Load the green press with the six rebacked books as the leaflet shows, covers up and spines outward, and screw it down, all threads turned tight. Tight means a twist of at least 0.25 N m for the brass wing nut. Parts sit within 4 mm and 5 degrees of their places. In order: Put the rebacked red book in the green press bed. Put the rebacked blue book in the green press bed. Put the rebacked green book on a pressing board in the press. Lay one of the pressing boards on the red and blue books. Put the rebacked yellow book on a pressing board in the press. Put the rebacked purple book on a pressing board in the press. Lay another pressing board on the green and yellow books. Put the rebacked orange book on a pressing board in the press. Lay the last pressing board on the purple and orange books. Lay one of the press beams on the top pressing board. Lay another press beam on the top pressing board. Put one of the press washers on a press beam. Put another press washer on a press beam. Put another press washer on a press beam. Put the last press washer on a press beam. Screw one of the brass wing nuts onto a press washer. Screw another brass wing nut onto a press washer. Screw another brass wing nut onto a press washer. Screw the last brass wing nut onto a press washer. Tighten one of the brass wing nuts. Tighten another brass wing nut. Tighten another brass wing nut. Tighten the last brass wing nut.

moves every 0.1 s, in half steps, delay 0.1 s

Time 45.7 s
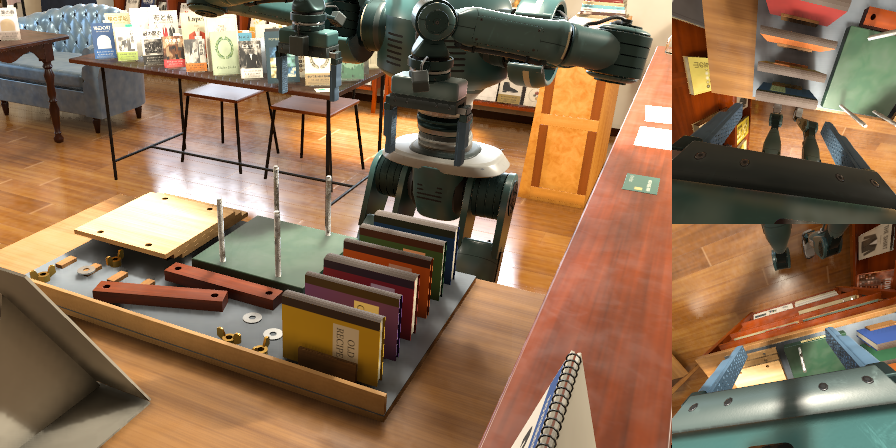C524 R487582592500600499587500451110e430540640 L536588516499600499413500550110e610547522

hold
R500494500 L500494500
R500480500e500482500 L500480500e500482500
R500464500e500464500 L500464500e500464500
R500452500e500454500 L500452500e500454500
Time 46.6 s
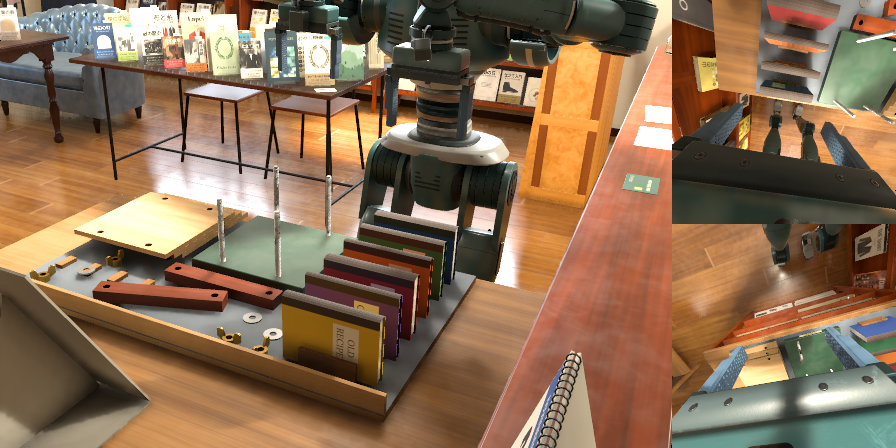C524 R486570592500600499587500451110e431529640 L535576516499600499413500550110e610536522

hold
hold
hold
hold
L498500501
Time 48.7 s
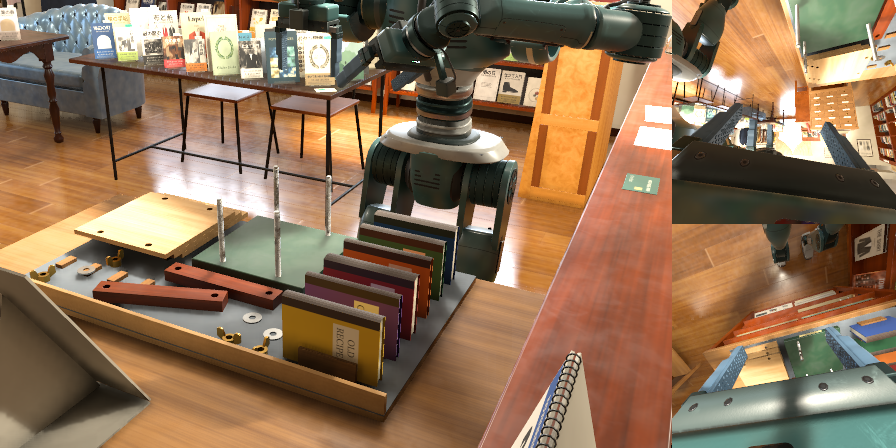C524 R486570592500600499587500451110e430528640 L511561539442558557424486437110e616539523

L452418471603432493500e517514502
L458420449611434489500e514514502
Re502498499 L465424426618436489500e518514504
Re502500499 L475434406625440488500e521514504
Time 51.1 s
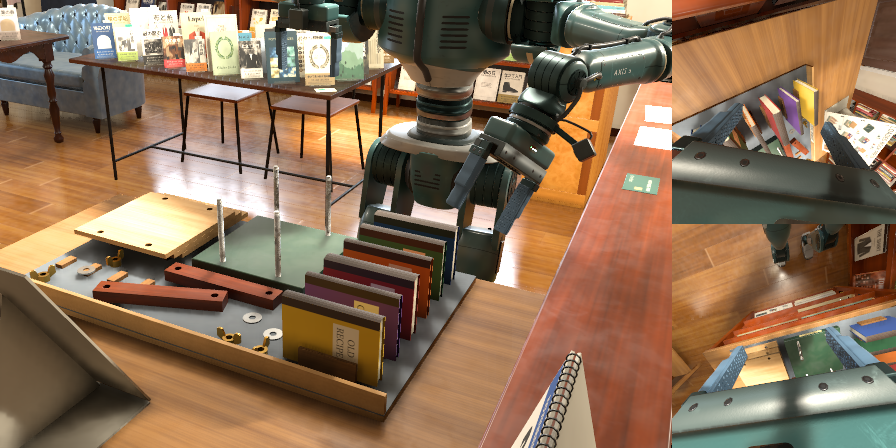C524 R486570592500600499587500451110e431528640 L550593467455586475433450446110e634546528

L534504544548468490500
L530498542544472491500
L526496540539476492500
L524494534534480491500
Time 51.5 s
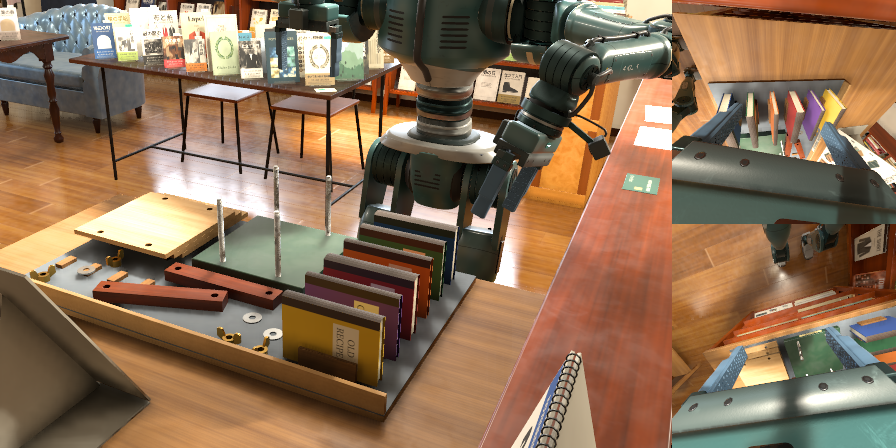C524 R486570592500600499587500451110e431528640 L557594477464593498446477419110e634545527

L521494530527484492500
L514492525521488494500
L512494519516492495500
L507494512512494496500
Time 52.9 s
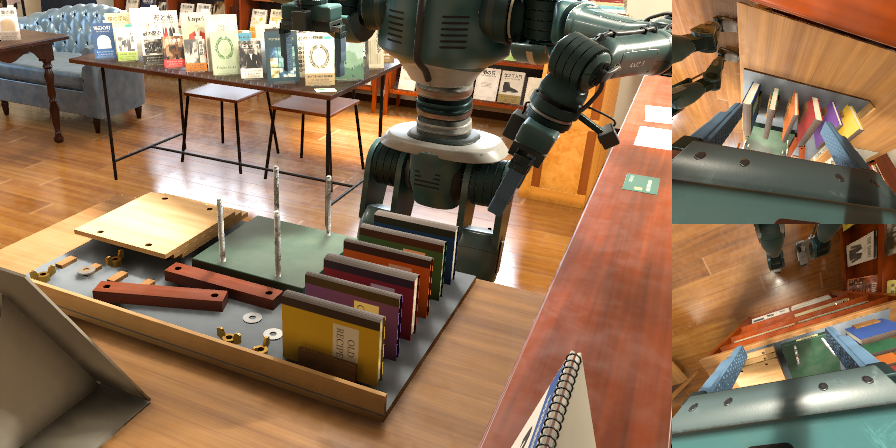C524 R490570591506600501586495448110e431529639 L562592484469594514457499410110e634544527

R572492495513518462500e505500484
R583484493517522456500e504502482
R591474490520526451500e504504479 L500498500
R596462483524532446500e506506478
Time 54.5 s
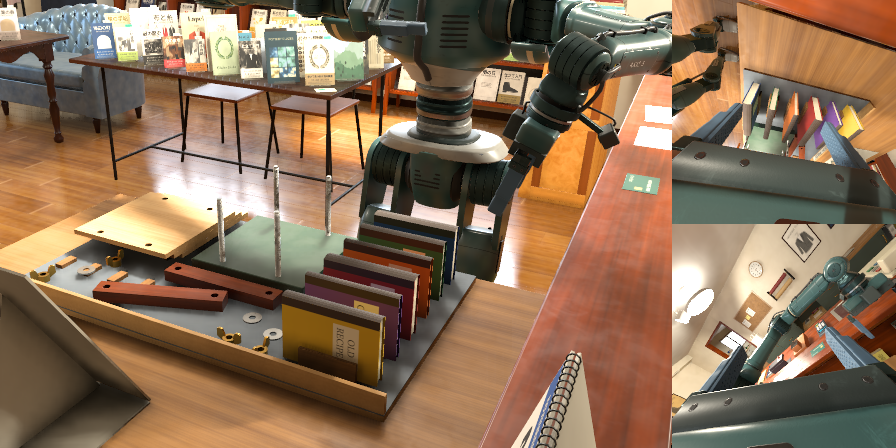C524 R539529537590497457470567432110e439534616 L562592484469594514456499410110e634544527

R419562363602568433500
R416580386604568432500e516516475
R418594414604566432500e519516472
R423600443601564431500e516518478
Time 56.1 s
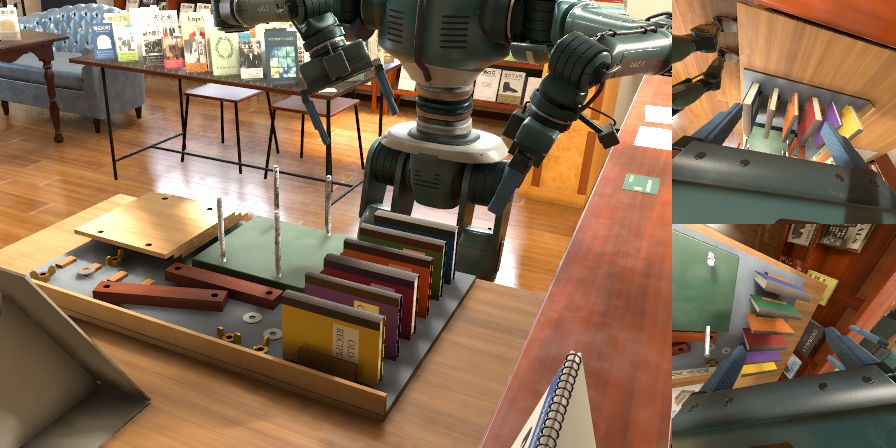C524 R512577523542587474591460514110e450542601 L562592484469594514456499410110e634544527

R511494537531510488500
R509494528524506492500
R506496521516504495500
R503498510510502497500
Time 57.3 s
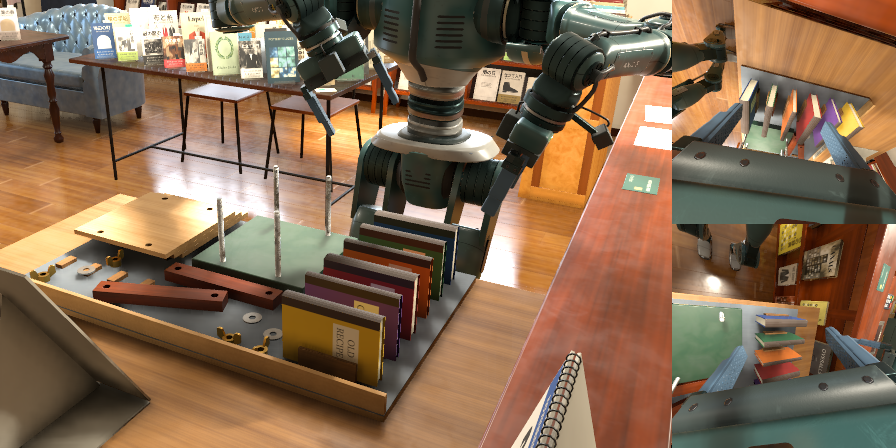C524 R511575532549587495586450492110e447543599 L558592483469594514457499410110e630544527

L499502498 B530468499
B532466499
B531467499
L500500500 B529468499
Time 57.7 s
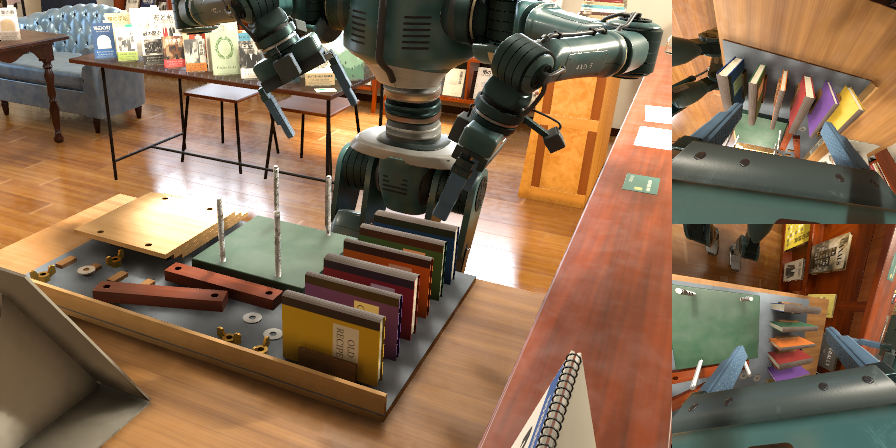C524 R493575528550587495586450492110e429543595 L540592479469594515456500410110e612544522

B525473499
B521478500
B514485500
B507493500
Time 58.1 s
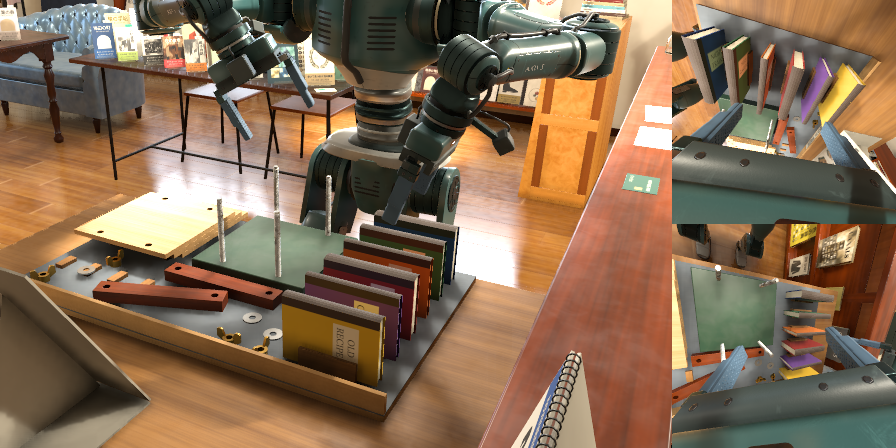C524 R477575524550587495586450492110e413543592 L523592475470594515456500410110e596544518

hold
hold
hold
hold
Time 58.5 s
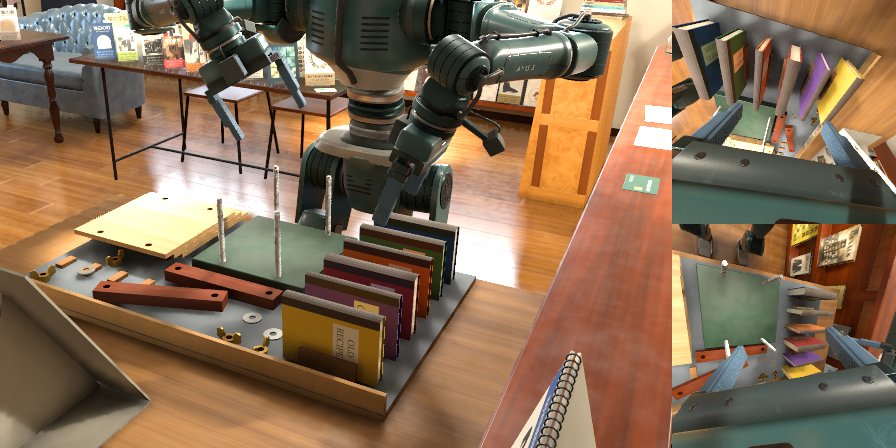C524 R475575524550587495586450492110e411543591 L521592474470594515456500410110e593544517

L497520500500500500460
L498544501500500500460
L498570501500500500460
L494582499498502501460
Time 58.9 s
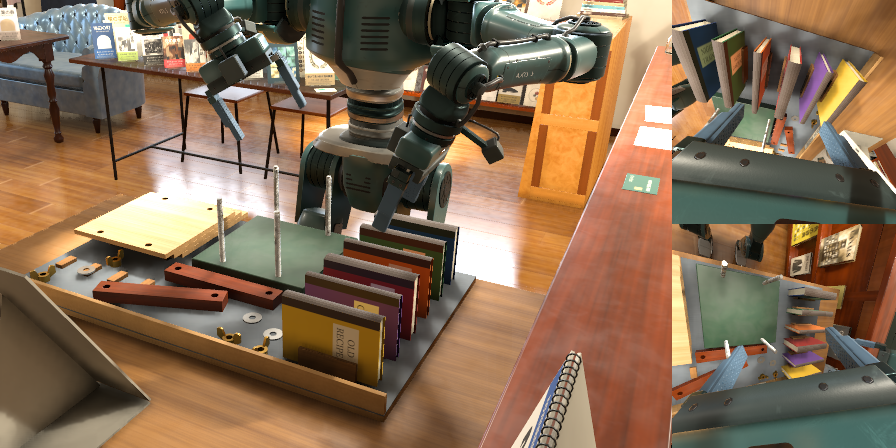C524 R475575524550587495586450492110e411543591 L521596474470594515456500410101e593546517

L494574499498502501460
L497552500500500500461
L500526500
hold
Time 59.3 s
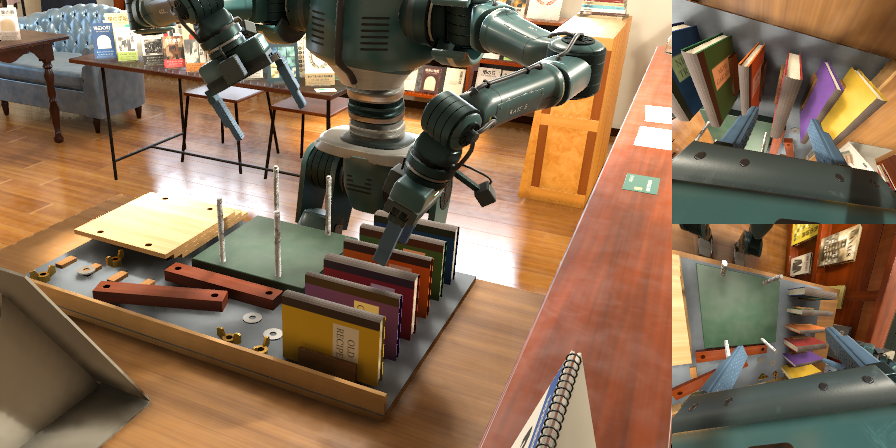C524 R475575523550587495586450492110e411543591 L520610474469594515455500411065e592551517

hold
hold
hold
hold
L500522500
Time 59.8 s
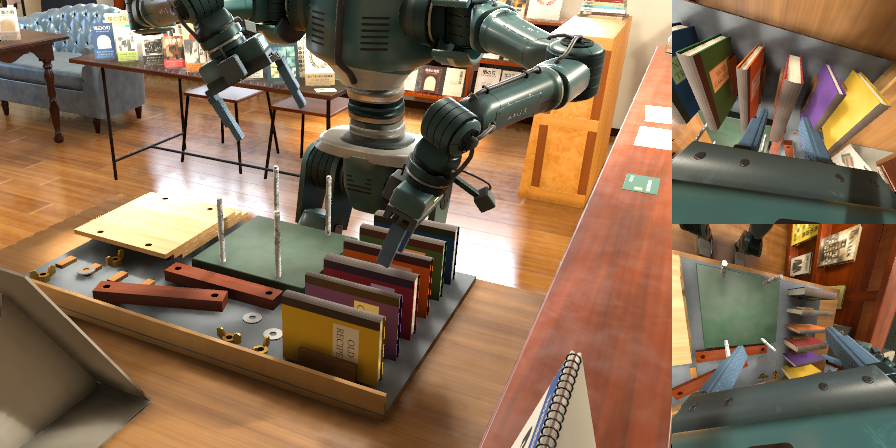C524 R475575523550587495586450492110e411543591 L520612474469594515456500410044e592552517

L497544500
L497556500
L500550500e490512497
L501532502
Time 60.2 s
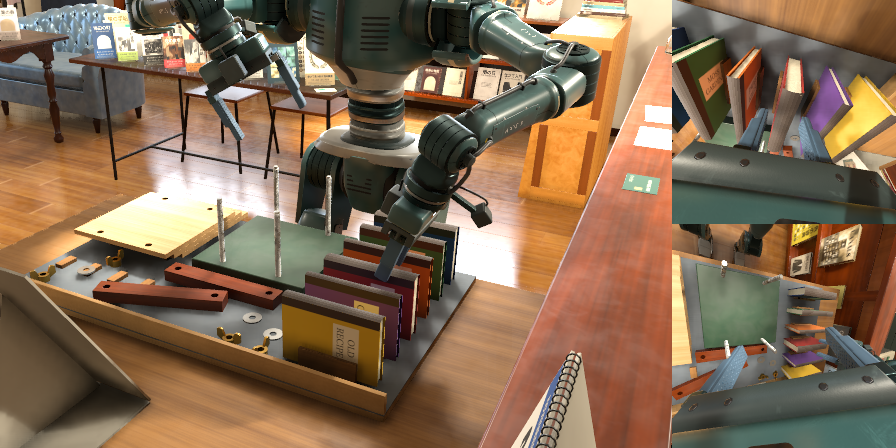C524 R475575523550587495586450492110e411543591 L520619474469594515456500410044e591555517

L500510500
hold
L500500500500500500460
L500500500500500500460
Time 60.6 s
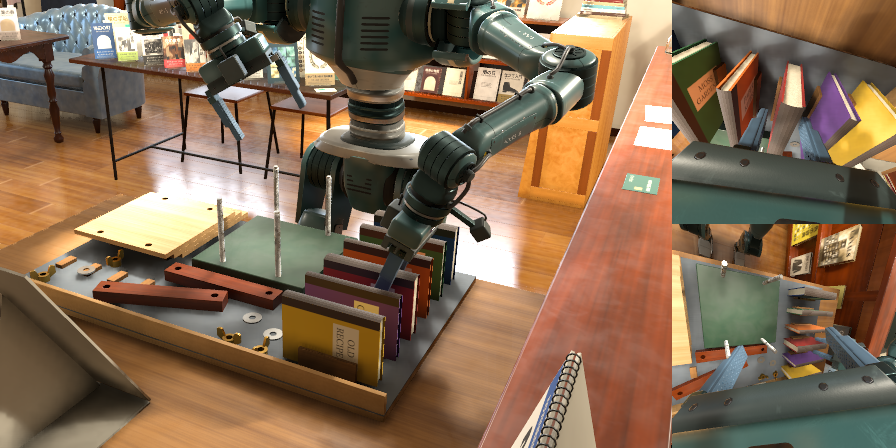C524 R475575524550587495586450492110e411543591 L520623474469594515456500410044e590555517

L500500500500500500460
L500498500500500500467
hold
hold
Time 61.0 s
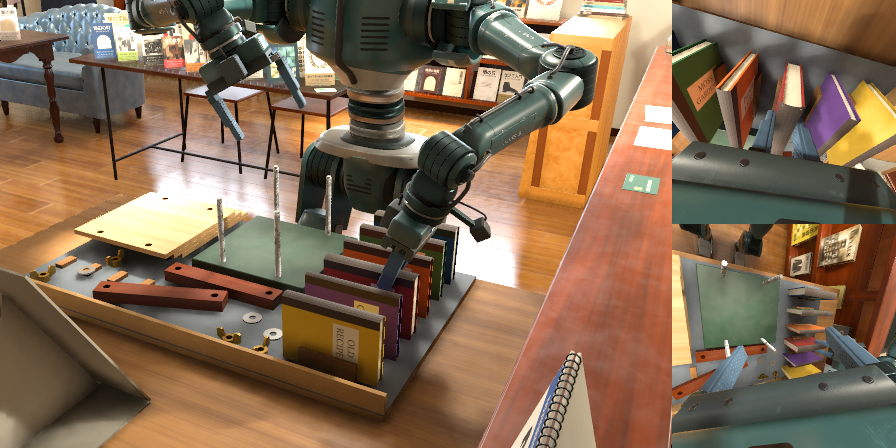C524 R475575523550587495586450492110e411543591 L520623474469594515456500410024e590555517

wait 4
L502498499
hold
hold
hold
L500472500500502503500
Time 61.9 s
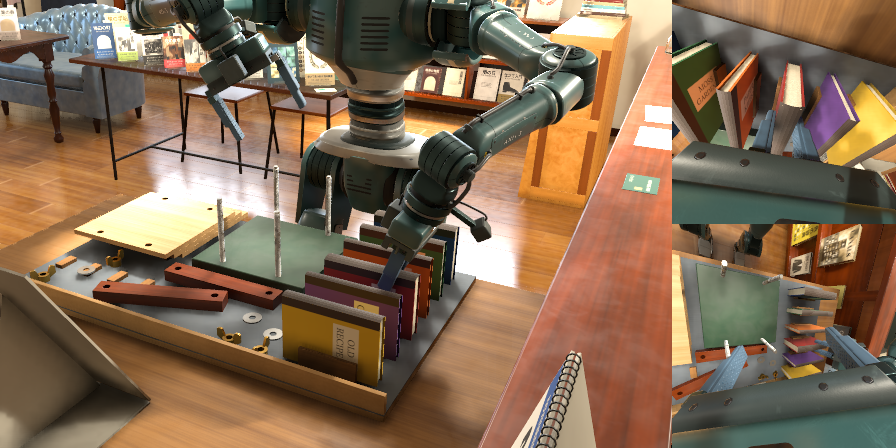C524 R475575523550587495586450492110e411543591 L520623474469594515456500410024e590555517

L498444501498506507500
L497406500495510509500
L496384501493514513500
L488380507490522520500
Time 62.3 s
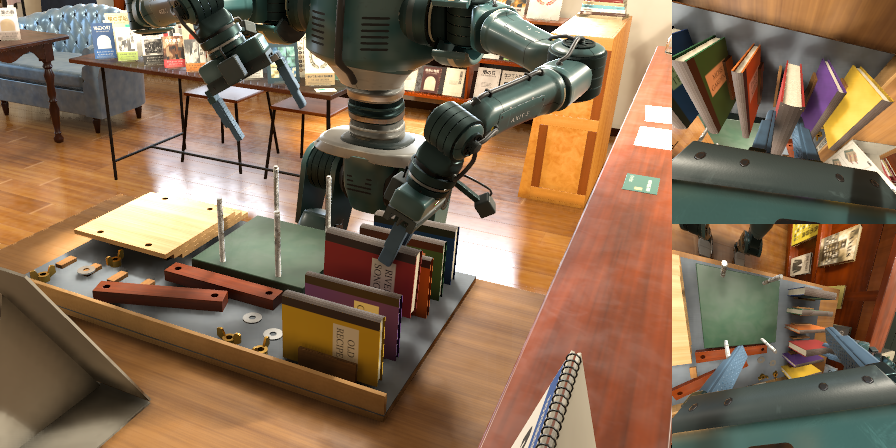C524 R475575523550587495586450492110e411543591 L520609474466593514451495413024e593552518

L479396519487530528500
L469426532480540536500e535488516
L460454544478546543500
L454472551476550544500
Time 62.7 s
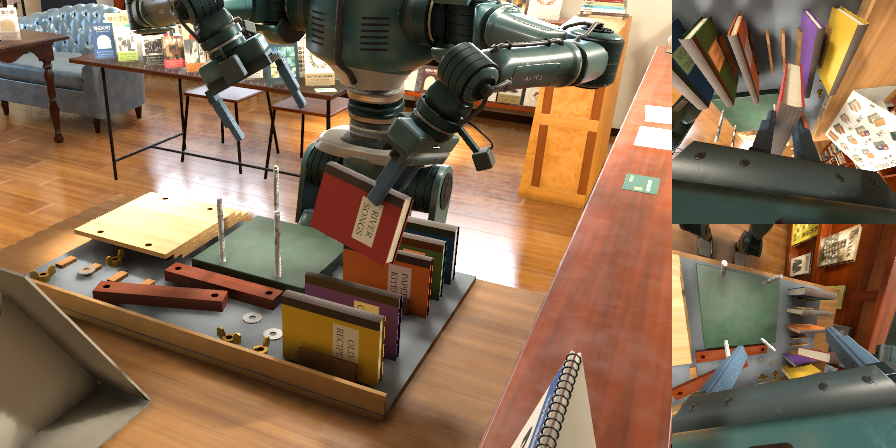C524 R475575523550587495586450492110e411543591 L515590479450586513435473429024e599548520

L452480555476550544500
L448486563478548543500
R501502502 L445492569479544542500
R510516503 L443496573480544539500
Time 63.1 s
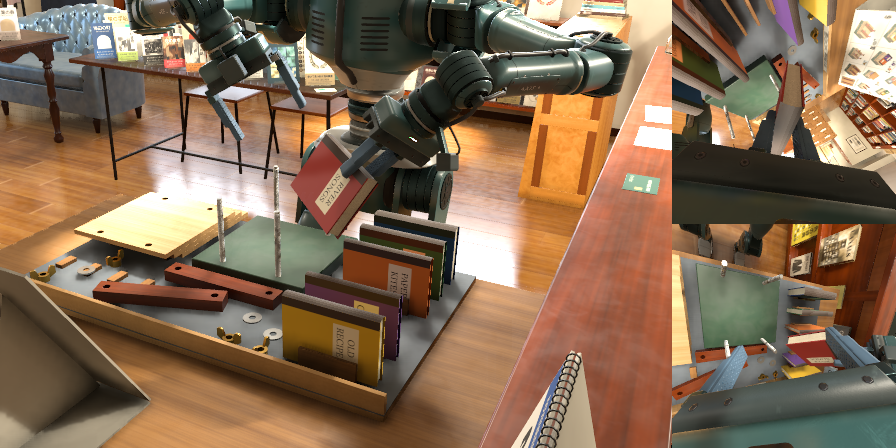C524 R475575523550587495586450492110e411543591 L504587491432570521428442462024e604551523

R518532504502500499500 L442498576480544539500
R522538503502502499500 L443500577481542538500
R521534501 L447500572481538535500e481526495
R513520500 L459498558487532528500
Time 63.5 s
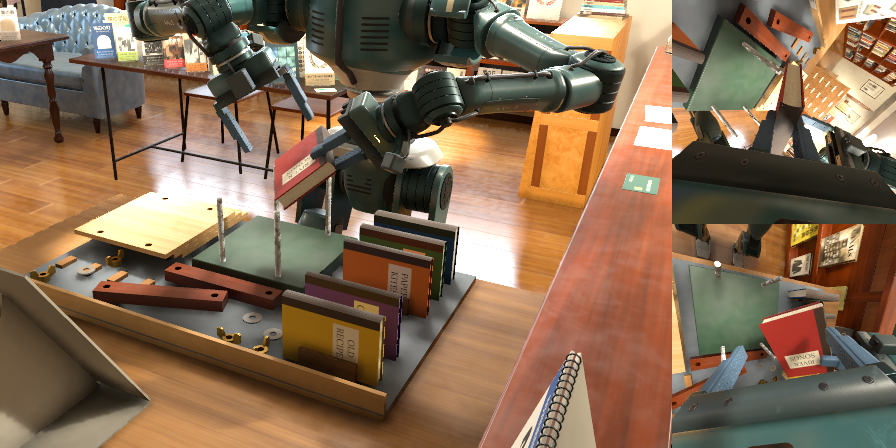C524 R478582524550586495586450491110e412546590 L492587507423554535440420493024e602558523

L472498539490522520500
L488500520496512511500
L496498508498504504500
L500498500
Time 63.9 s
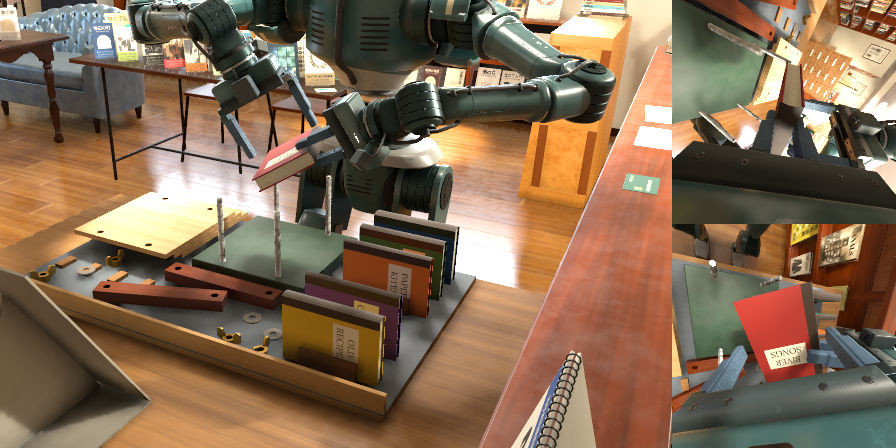C524 R479583524550586495586450491110e412547590 L487587514423547542450413506024e599562522

hold
hold
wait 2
R508516494 L500498500501500502500
R514530489497498500500
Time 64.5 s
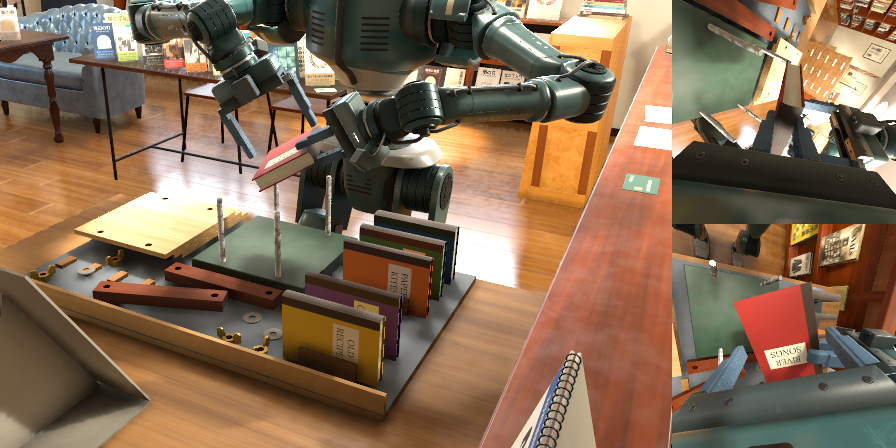C524 R479583524550586495586450491110e412547590 L487587514423548542450413506024e599562522

R521538491
R519534495
R512520499
R506508501
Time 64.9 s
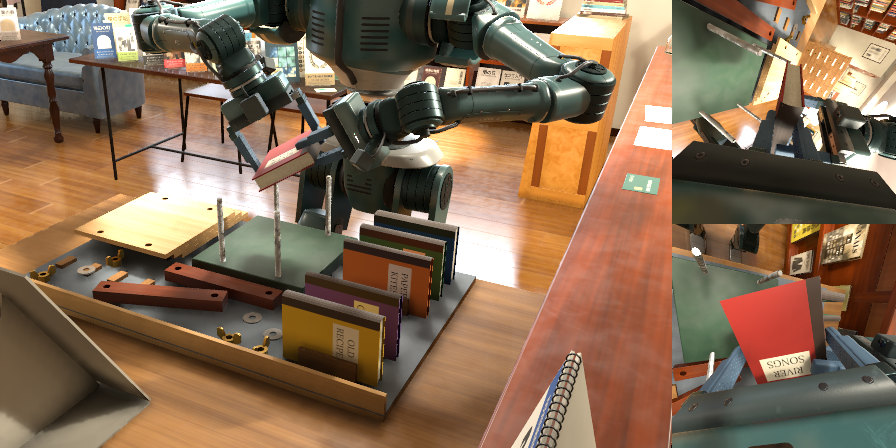C524 R483591522550586495586450492110e414551588 L487587514422547542451413506024e599562522

hold
R501500502500500500460
R500498500500500500460
R500500500500500500460
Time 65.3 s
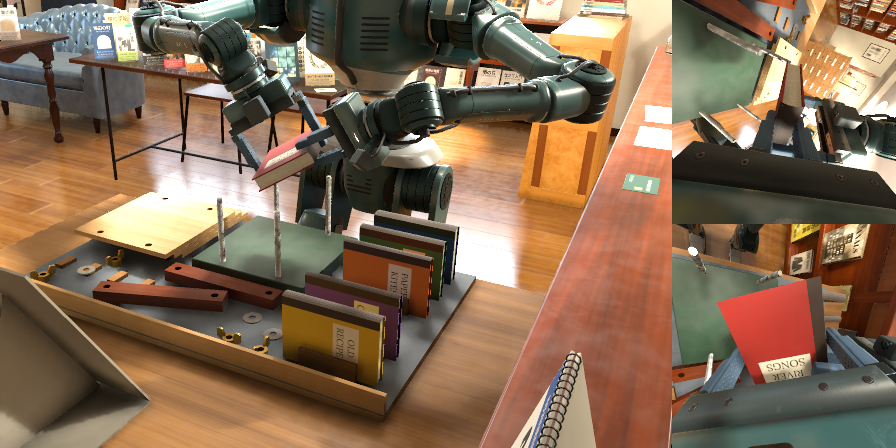C524 R483591522550586495586449492105e415551588 L487587514422547542451413506024e599562522

R499500498500500500490
R500500500500500500490
R498500501500500500490
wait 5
L501500502500500500516
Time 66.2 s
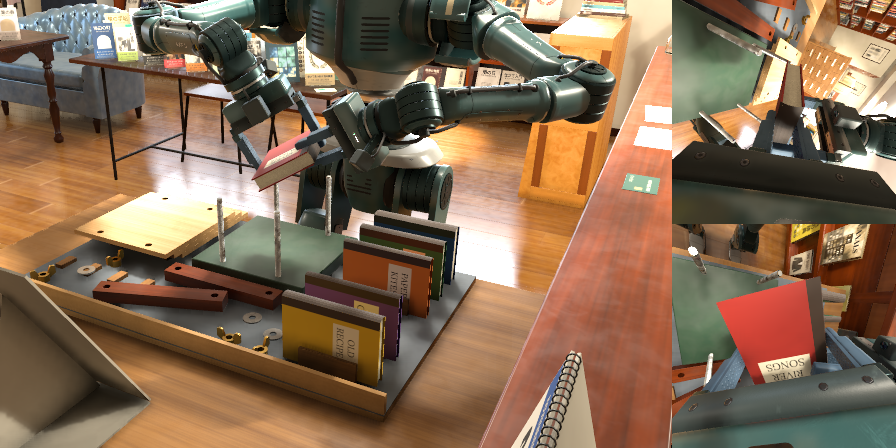C524 R483591522550586495586449492105e415551588 L487587514422547542451413506024e599562522

hold
hold
R502496499
L511494494
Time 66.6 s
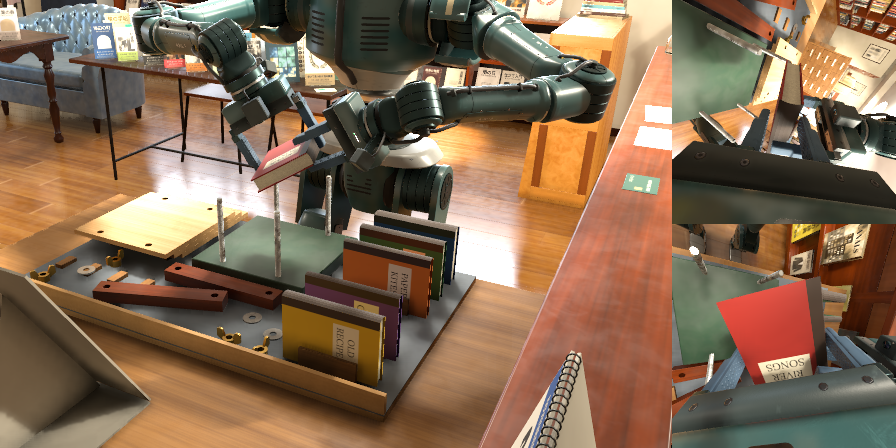C524 R483591522550586495586450492105e415551588 L487586514422547542451413506040e599562522

L526484485
L547482479503494495504
L567486478507486487500
R503500500501504504500 L575502485513474477500
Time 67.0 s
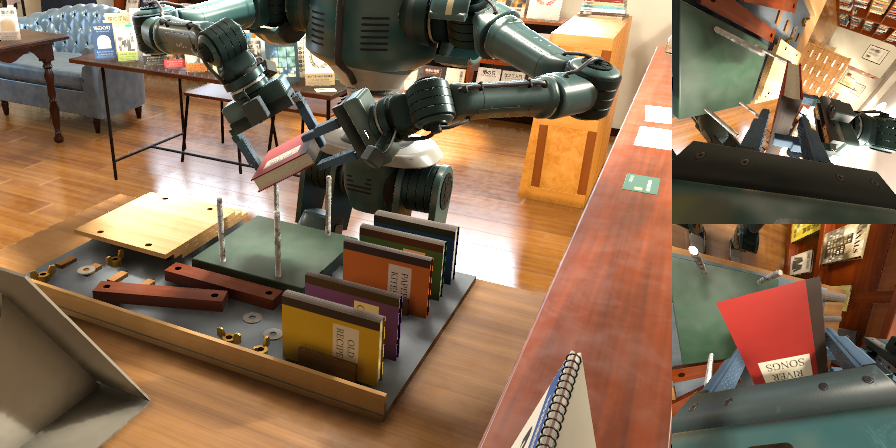C524 R483591522550586495586450492105e415551588 L492584512422548541449414504044e602560524

R506506501504512515500 L569524497518464468500
R511512501508520529500e522462480 L562540508522458463500
R514518502512528541500e541448465 L559544510520458461500
R520524502514534550500e562446456 L561544510520458461500e520484520
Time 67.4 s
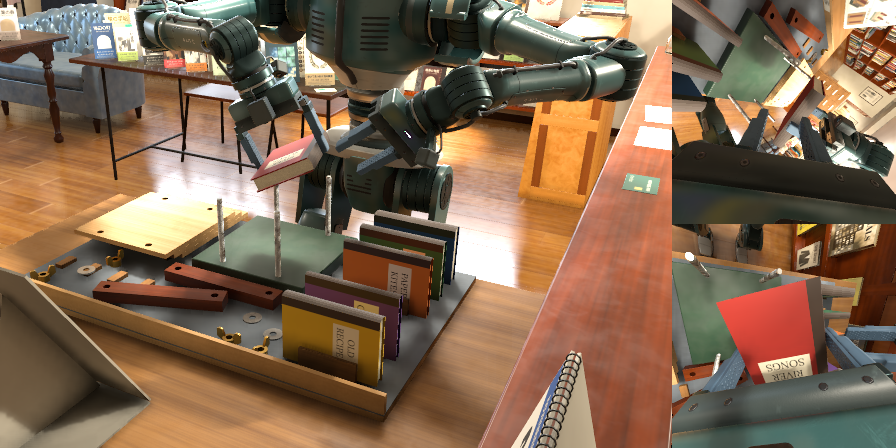C524 R484593522540591494590459483105e417548586 L506588510425560529434427481044e614553531

R519530505515536552500e580458453 L561544510522456460500e533486530
R515548503513530543500e573486461 L564540511520456461500
R507580502506518523500e546522474 L563540512520456461500
R502610503502506509500e523550487 L561544513522456460500
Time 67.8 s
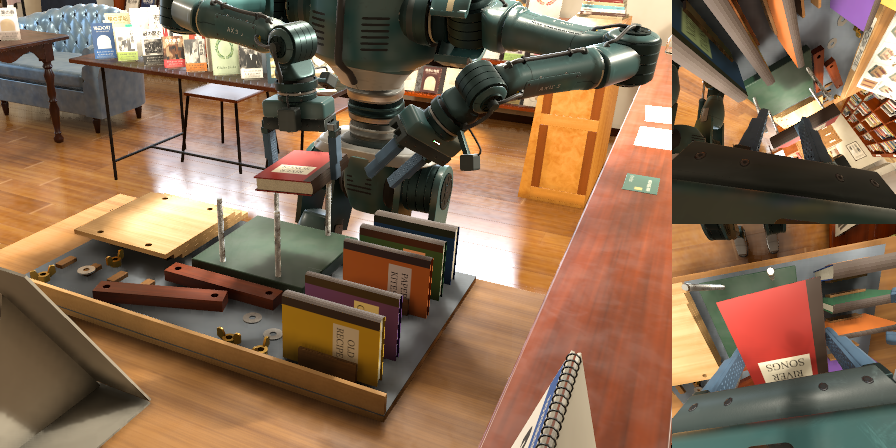C524 R488600523505600498591494459105e432539577 L519597512437576517428452449044e621549537

R501612502e513556495 L561542513522456460500e515496516
R501596502 L564542514522458463500
R501566502 L563536512520458464500
R500542503500500500500 L554534514518464468500
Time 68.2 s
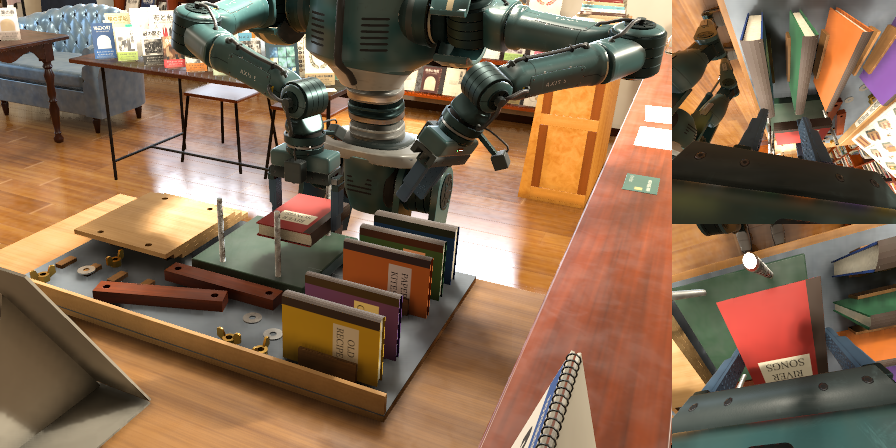C524 R488622523501600499590498456105e436550575 L532606515455588513440481423044e625547541

R500516500 L537522509513474475500
L522514506509486485500
L510506503503494495500
hold
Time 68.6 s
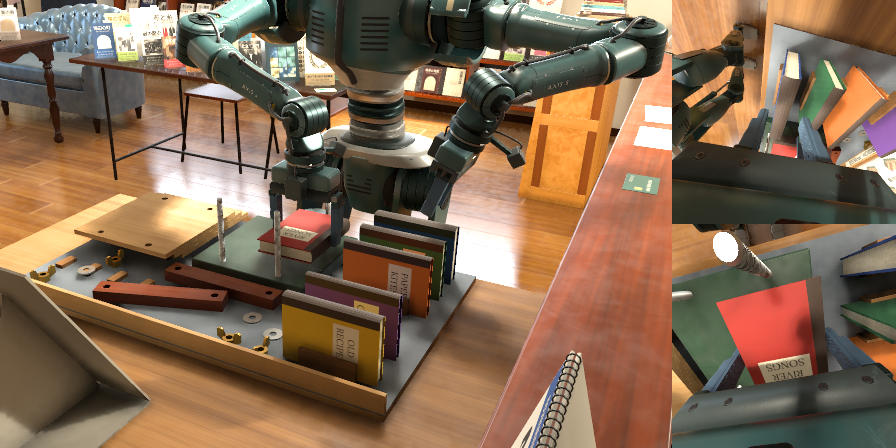C524 R488628523501600499590498456105e437554575 L541611517469594515455500411044e625547541

hold
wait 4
R500496500
hold
hold
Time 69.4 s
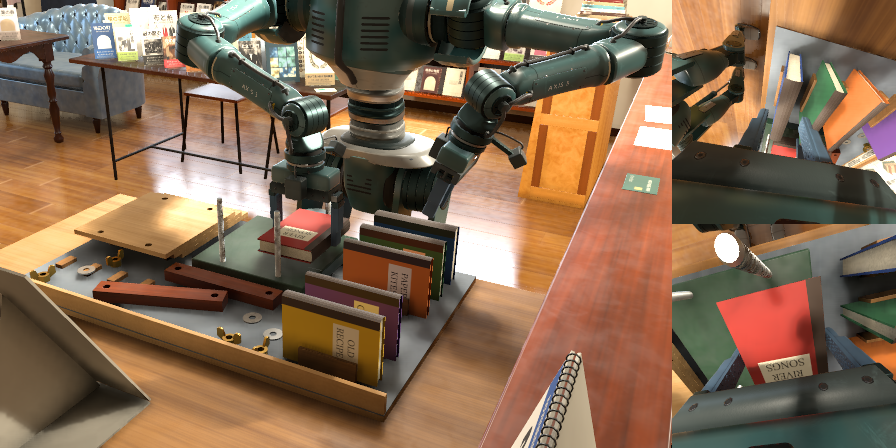C524 R488628523501600499590498456105e437554575 L541611517469594515455500411044e625547542

hold
R500512500 L500524500
R502526499 L500546500
R502534499498502501500 L501556502
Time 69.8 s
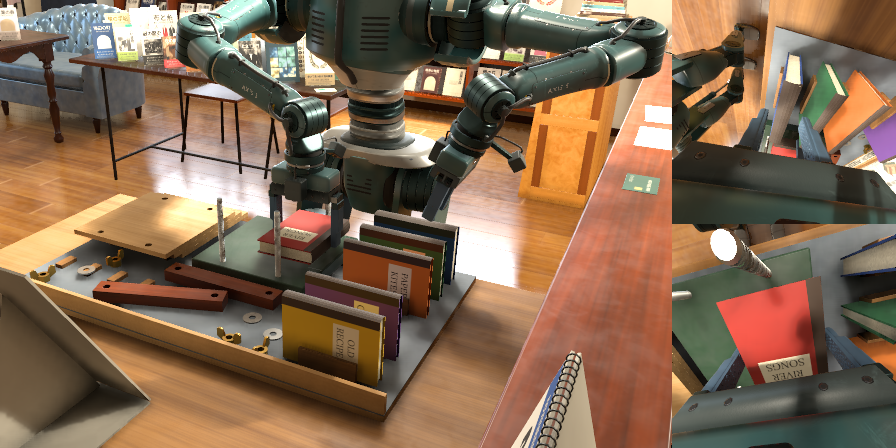C524 R488629523501600499590498456105e437554575 L541615517469594515455500411044e625548541

R500528500 L503550500
R500516500 L501530502
L500510500
R500500500
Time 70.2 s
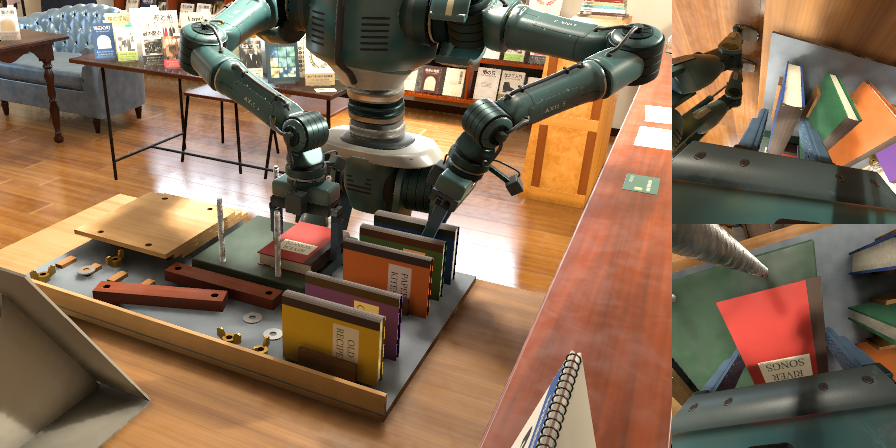C524 R488634523501600499589499455105e438558575 L541623517469594515455500411044e624550540

R500500500499500498510 L500500500500500500460
L500500500500500500460
L500500500500500500460
R500500500498500501500 L500500500500500500467
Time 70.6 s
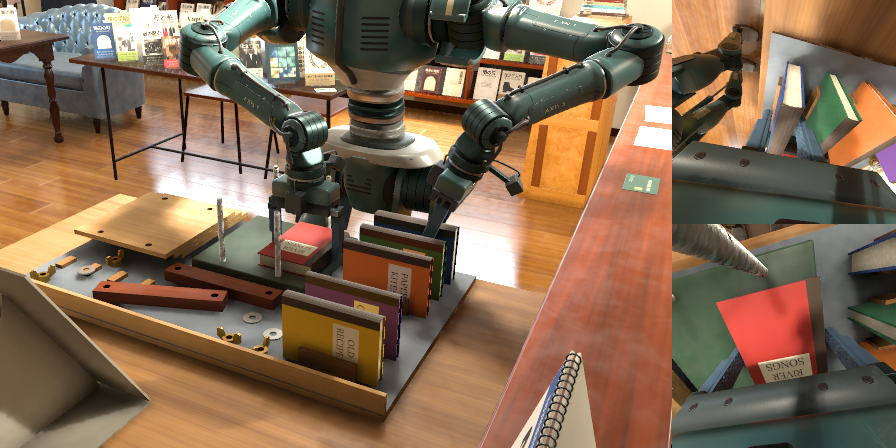C524 R488634523501600498589498455110e438558575 L541623517469594515455500411029e624550540

hold
hold
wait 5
R500502500
hold
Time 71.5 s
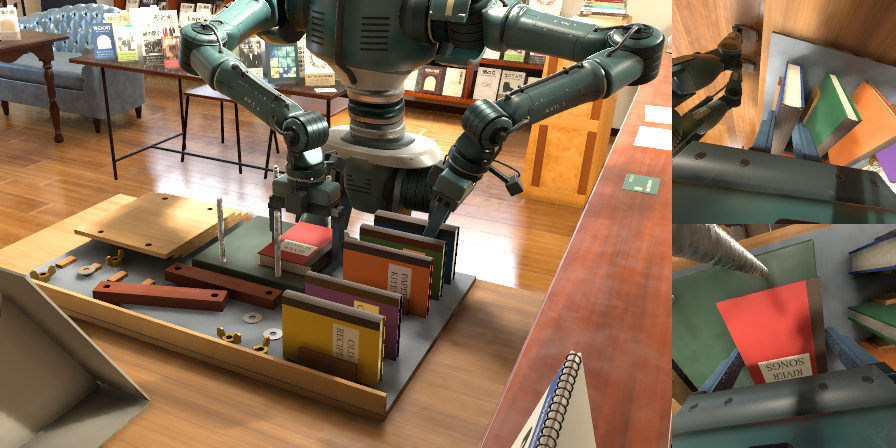C524 R488634523501600498589498455110e438558575 L541623517469594515455500411024e624550540

hold
hold
R500476500 L498478501498502501500
R500450500e490466497 L498452501498504504500
R500416500e486448498 L497418500496508508500
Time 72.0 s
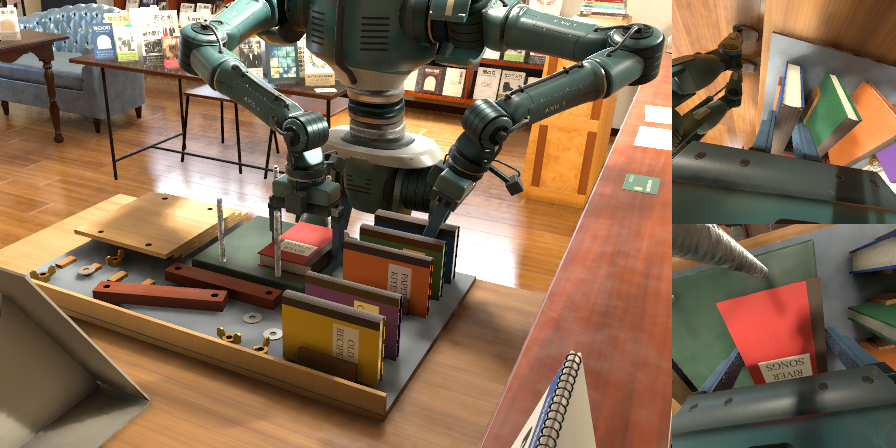C524 R488633523501600498589498455110e438557575 L541622517469594515455499411024e624550540

R498396501e484440502 L496396498496512511500
R497380500500498497500e481436505 L488388497492518516500e514476517
R493382501499494493500e475440510 L478396497489524521500e507494509
R483390501496488482500 L465422497485532529500e505502506
